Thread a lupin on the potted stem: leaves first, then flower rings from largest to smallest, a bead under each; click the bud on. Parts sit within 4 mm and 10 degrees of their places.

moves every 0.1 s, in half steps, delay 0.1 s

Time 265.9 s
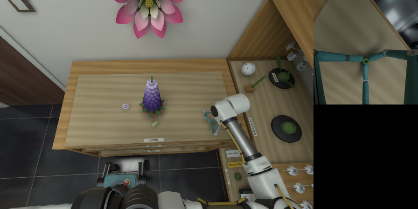C566 R583704310500600500405500469013t500487667i511506667m490506667e585622218

R447376512500504500500
R436370514500506500500
R428368518500506500500
R424370519499506502500
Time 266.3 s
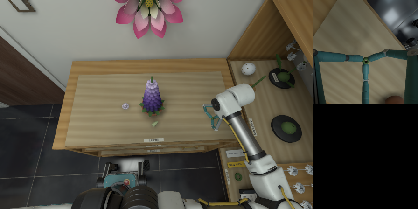C566 R576688312500600500405500470013t500487667i511506667m490506667e586620220

R422372520499506502500
R420374519497506501500
R415376522498506499500
R410380523498506499500
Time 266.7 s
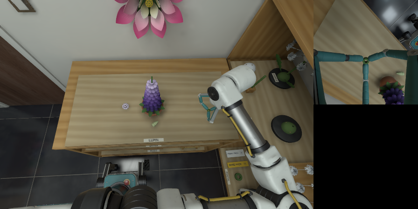C566 R563665316500600500403500474013t500487667i511506667m490506667e585614231

R406384523500506500500
R401390524499506502500
R396396526499506502500
R389402528499506502500e472426577
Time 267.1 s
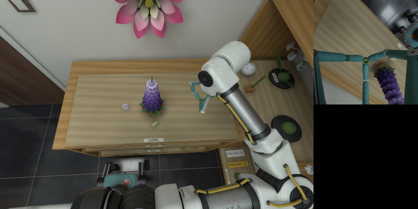C566 R548647320500600500403500477013t500487667i511506667m490506667e583605244

R384408531500506500500e466416577
R380412531500506500500
R378418531500506500500
R373426531
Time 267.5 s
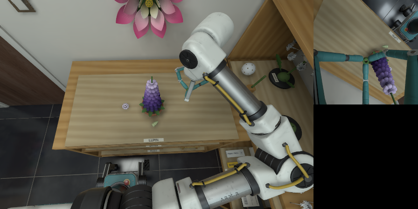C566 R532634325500600500402500480013t500487667i511506667m490506667e579594254

R371434533499506502500
R373440531e438432572
R382450530502506501500e439438564
R401460524502504501500e448450548
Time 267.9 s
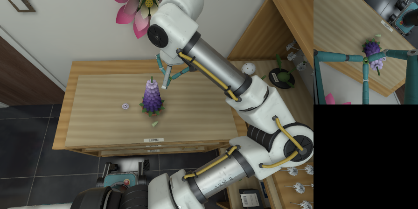C566 R509622331500600499401500484013t500487667i511506667m490506667e566579269

R423470516
R453482509
hold
R492496499
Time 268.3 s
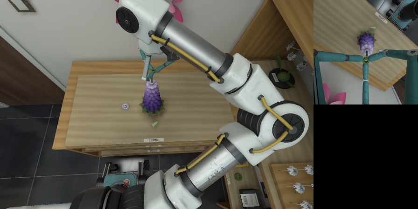C566 R497617334500600500401500485013t500487667i511506667m490506667e560574274

hold
hold
R498514499t500502499m501499500
R498530499
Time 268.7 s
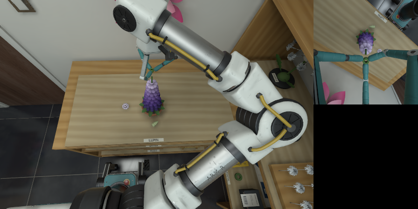C566 R497617334500600500401500485013t500487667i511506667m490506667e560574274

R498544499
R496546499
R496540499
R496532499
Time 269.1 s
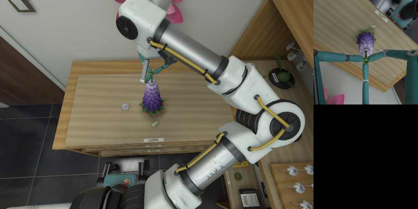C566 R497624334500600500401500485012t500487667i511507667m489506668e562578275

R498534499
R499540497
R499548497e512520496
R497548497
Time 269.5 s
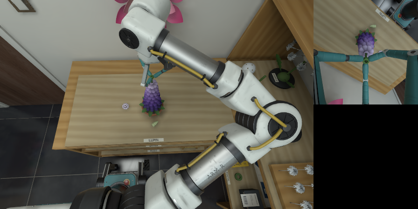C566 R497630334500600500401500485012t500487667i511507667m489505668e563580275

R497534497
R497518497
hold
hold
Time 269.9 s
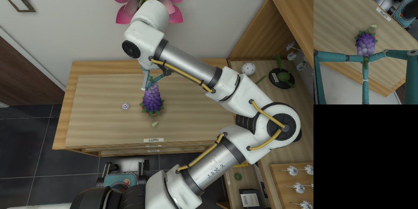C566 R497636334500600500401500485012t500487667i511507667m489505668e564582274

hold
R499484497t500501499i499499500
R499466497t500501500m501500500
R496438499t500499500i501500500m499500500
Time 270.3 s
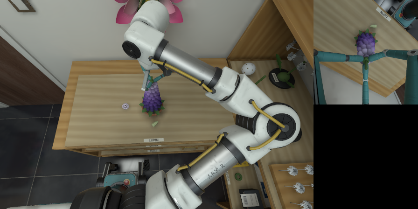C566 R497635334500600500401500485012t500487666i512507667m489505668e564581274

R494418498t500498500i501501500m499501500
R484414499t500497500i502501500m498501500e477462507
R465424499t500497500i502501500m497502500e470460513
R434452501500498500500t500495501i504502500m494504500e457460528
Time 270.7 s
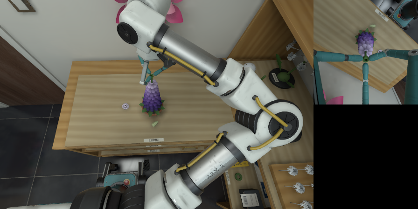C566 R495622334500600500401500485017t500484667i513508667m487507668e560576275

R406480504500494500500e446466541
R392512506500492500500
R392536506500488500500i501501500
R404568504500486500500
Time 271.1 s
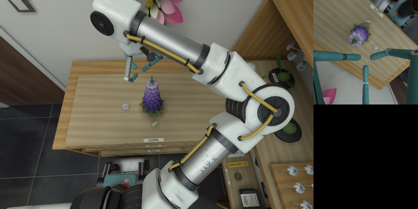C566 R482621335500600500402500482026t500481667i516510668m482510668e553571280

R415596503500484500500e470524547
R428620501500484500500e477536545
R441630501499484502500e485542539
R451636501501484503500
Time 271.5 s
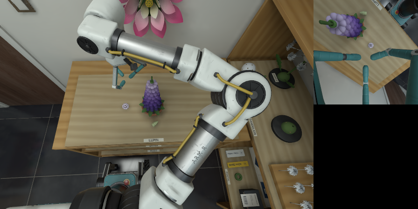C566 R468639336501600499404501473027t500481667i517510668m482510668e546575290

R458638499501482503500
R465642499502482501500
R469642498500482500500e490564537
R471644499500484500500e489566534
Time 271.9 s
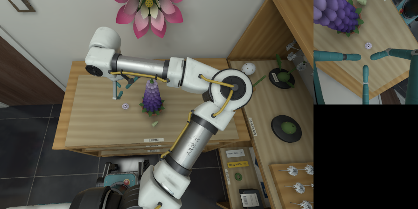C566 R462659336500600500407500464027t500481667i517510668m482510668e544582295

R473642497502484501500e490566530
R477638499502484501500e488570530
R482626498502484501500e487564525
R485604499
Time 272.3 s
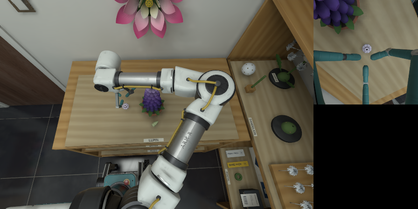C566 R458685336500600500411500455027t500481667i517510668m482510668e541594302

R488578498500492500500
R492548497
hold
R496506499502500501500
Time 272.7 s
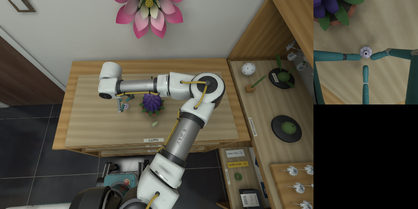C566 R457696336500600499412500452027t500481667i517510668m482510668e539600304

R497498497
hold
hold
R498510499
R498524499
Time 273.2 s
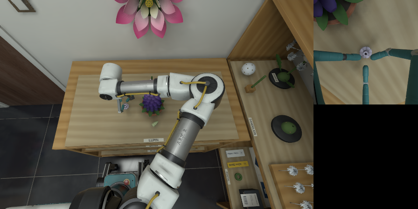C566 R457696336500600500412500452027t500481667i517510668m482510668e539600304

R498542499
R498552499
R497552497
R497546497e496522505
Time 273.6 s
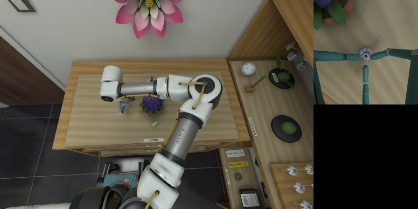C566 R456702336500600500412500452027t500481667i517510668m482510668e538605305

R497528497
hold
hold
R499502497
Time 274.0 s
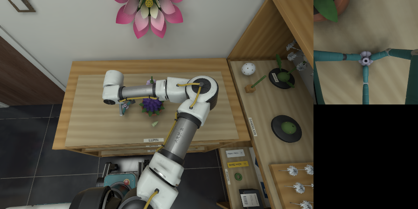C566 R456707336500600500412500452026t500481667i516510667m482510668e538606306

Ri501500501
Rm501500499
Ri497498501
hold
Ri496498501
Ri496498500
hold
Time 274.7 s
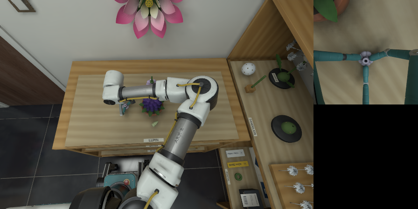C566 R456707336500600500412500452024t500481667i513508667m483510667e538606306

Ri500500501
Rt500502499i499499499m503498499
Ri498499499
R499494497
R499480497
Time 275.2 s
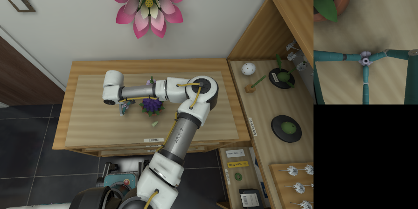C566 R456707336500600500412500452023t500481667i512507666m483510667e538606306

R501456498
R501428498500504500500t500502500i498499500m502499499
R503400497500506500500i499499500
R505378497500510500500t500500501i500500501m501500501e518440479
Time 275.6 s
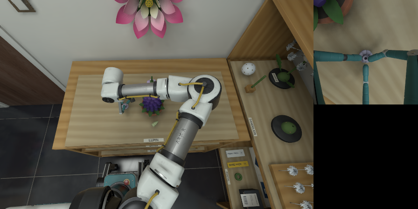C566 R457700336500600500412500453017t500483666i510506666m486508666e539603305

R509364497500512500500t500503501i497498501m503498501e515432475
R511358497500514500500t500504501e513430473
R509380497500512500500i497498501m504498501e513442475
R508424496t500505500i496498500m504498500e510466482
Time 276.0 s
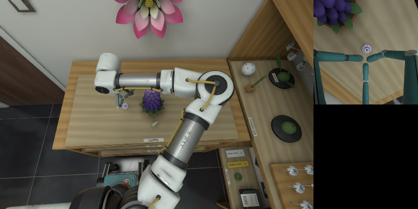C566 R458677336500600501408500460010t500487667i507504667m489506667e542590300

R503464497t500505500i496498500m504498500e503486492
Rt500505500i496497500m504497500e503498497
Rt500505500m504498500
Rt500505500m504498500
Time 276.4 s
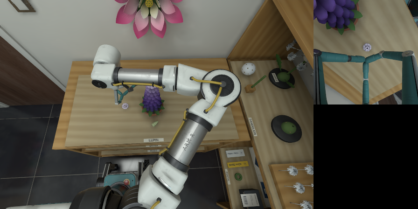C566 R459672336500600500408500461000t500492668i504502668m493504668e542588299

Rt500505500m505498500
Rt500502498i496498498m503498498
R494500498
R487506500t500496498i501501498m498501498
R480520502500498500500t500490500i509506499m492505499
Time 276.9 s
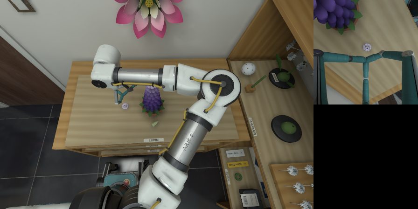C566 R459673336500600500408500461000t500493668i504502668m494503668e542588299

R480546502500494500500t500487500i513508500m489506500
R485572501500490500500
R492594499500486500500e492550518
R494600498500486500500m499501500e492548516
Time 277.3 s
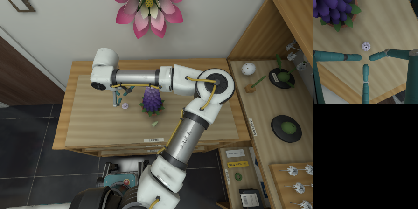C566 R456679337500600500409500459024t500481667i515509668m484509668e540591301

R497588497500488500500e494542513
R497566497e497538509
R499538497e501524504
hold
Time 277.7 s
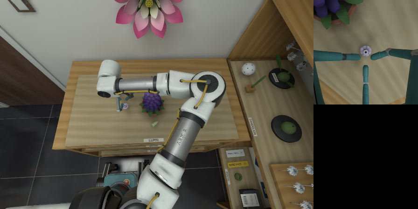C566 R456694336500600499412500452027t500480667i517510668m483510668e538599304

hold
hold
R499510497t500502500i498499500m502499500
R498524499t500502499i498498499m502499499
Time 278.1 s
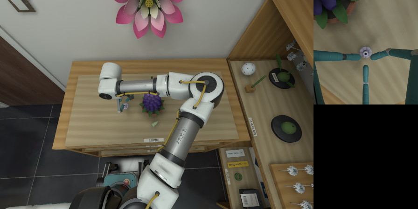C566 R456696337500600500412500452027t500480667i517510668m483510668e539599304

R501544498t500504498i495496497m505497497
R500554500t500501500i499499499m501499499
R498552499t500503500i497498499m503498499
R498544499t500499502i502501502m498501502
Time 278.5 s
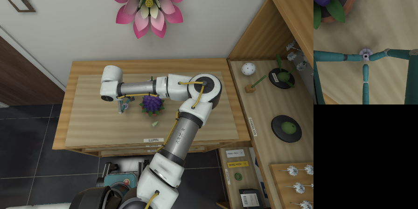C566 R456702337500600499412500452019t500483666i513507666m487508666e538603305

R499526497
hold
Rt500499501i501501500
hold
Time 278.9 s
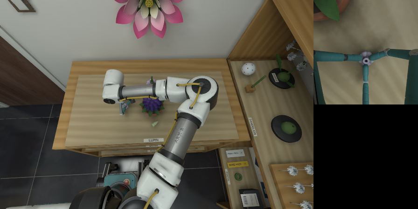C566 R456707337500600500412500452021t500484667i515508668m485508668e538606306

hold
Rt500504501i496498500m504498500
R497500497
Ri496498500m504498500
Rt500498501i501500500m504498500
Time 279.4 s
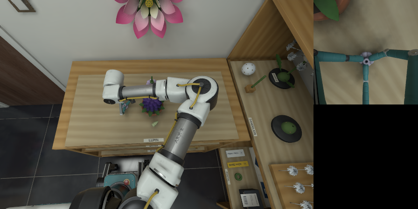C566 R456707337500600500412500452014t500488666i512507667m488507667e538606306

Rt500500501i499499499m501499499
Rt500502499i497498498m502499498
hold
Rm502499499
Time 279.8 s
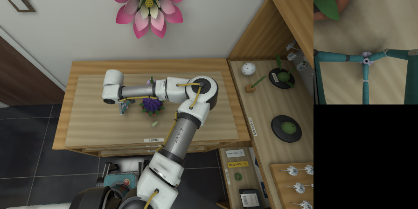C566 R456707337500600500412500452013t500488666i512507667m489507667e538606306

R499492497t500501500
R499478497
R501456498
R501428498500502500500e510462489
R503402497501506498500e511448485
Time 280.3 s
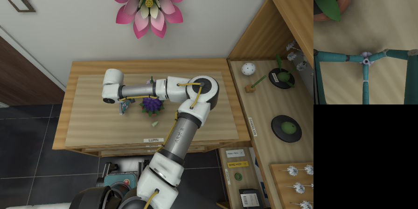C566 R456703337500600500412500452013t500488667i512507667m489506667e539603305

R507378498501510498500e513434479
R509364497500514500500e517434474
R512358496500514500500e516432472
R514356496500514500500e518434470
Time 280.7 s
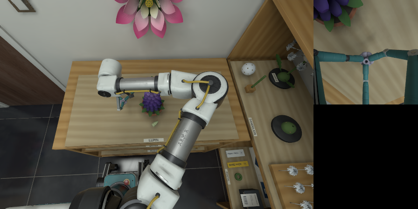C566 R458685337500600500410500457013t500488667i512507667m489506667e541592301

R516356497498514499500e515438469
R518354498498514499500e513440468
R521356494498514499500e511442468
R529358495500514500500e517448463
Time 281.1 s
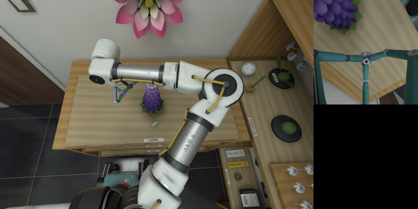C566 R460664337500600500407500464013t500488667i512507667m489506667e543584297

R540362492501516498500e520452460
R555366493501516498500e528458455
R571376490498516499500e536466449
R584386490498514499500
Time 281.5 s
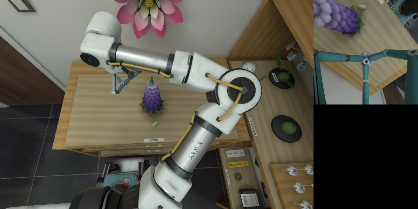C566 R467640336500600500404500473013t500488667i512507667m489506667e547574289

R597398488498514499500
R605412489501514498500
R607428489501514498500
R599446489501510498500e546510452
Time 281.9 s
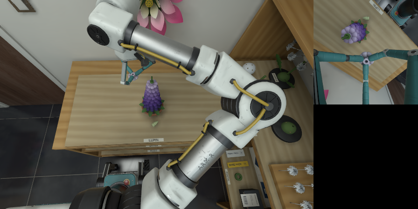C566 R481625335499600500402499480013t500488667i512507667m489506667e553573282

R579462491498508499500e536510461
R555474493e524506472
R529486495t500502499i498499500m502498499
hold
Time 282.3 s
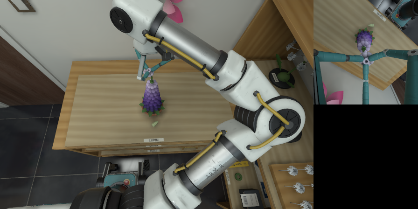C566 R495618334499600500401499485013t500488667i512507667m489506667e560574275

R501496498501500498500
hold
R497498497
R497500497
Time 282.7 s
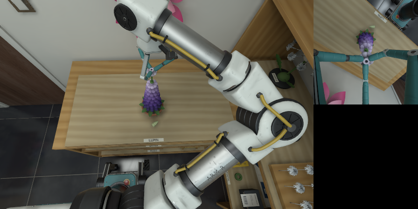C566 R497617334500600500401500485013t500488666i512507668m489506667e560574274

R497514497
R496528499
R498536499
R498536499
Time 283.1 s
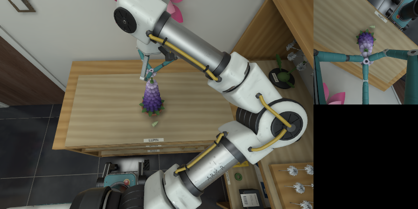C566 R497619334500600500401500485013t500488666i512507668m489506667e560575275

R499532497
R497534497
R497538497
R497542497
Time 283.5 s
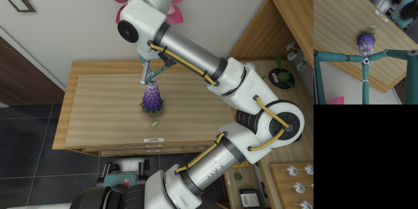C566 R497626334500600500401500485013t500488666i512507668m489506667e562578275

R499532497
hold
hold
hold
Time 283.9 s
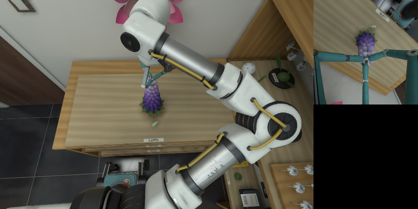C566 R497631334500600500401500485013t500488666i512507668m489506667e563580275

Ri498498498m502500499
hold
R496490499t500501500i499499500m501500500
R496476499t500499500i500500501m500499500e497488497
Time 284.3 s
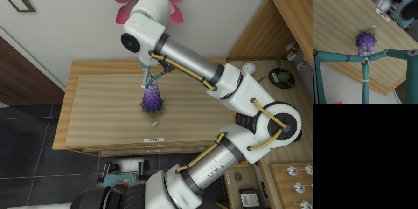C566 R497631334500600500401500485013t500488666i512507667m489506667e563580275

R494454498i501501501m499500500
R488432498t500498500i501501500m498500500
R466422499t500498500i502502500m498501500
R435422504t500497500i503502500m497502500
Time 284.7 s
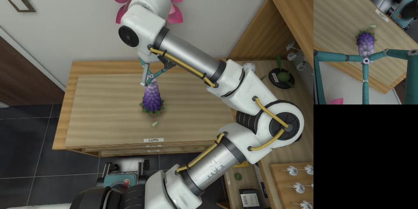C566 R496624334500600500401500485016t500486667i513508668m487506668e561576275

R401436505t500495500i504502499m496503500e434446541
R373452508e421444547
R362464509t500497501
R362472509m499501500
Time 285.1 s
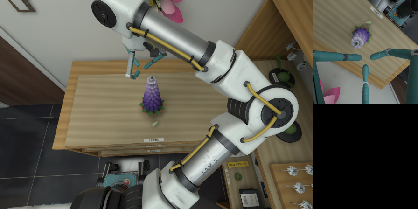C566 R481615335500600500401500485026t500481667i517510667m483509668e548566283

R379474508
R406474504e435472529
R436476502
hold
